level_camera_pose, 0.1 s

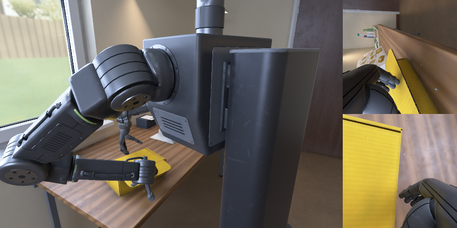R -193 449 892, 64 77 5, -76 64 -6, 80, tips 13 -7 104, 18 85 105, 3 85 105, -11 86 102, -24 85 87. L -120 468 671, -57 68 46, -63 1 -78, 80, tips 13 7 104, 16 -86 105, 4 -85 105, -11 -86 102, -23 -84 88. Base. Camera 552, 0 29 96, 100 1 0
R452612473564577505424564494080t500500500i500500500m500500500r500500500l500500500 L470617418443568546437501422080t500500500i500500500m500500500r500500500l500500500 B500500500

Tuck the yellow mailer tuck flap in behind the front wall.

R452613472564576505424565495081r500499500l500500501 L469621419437558551437500422079i502501501l500499500
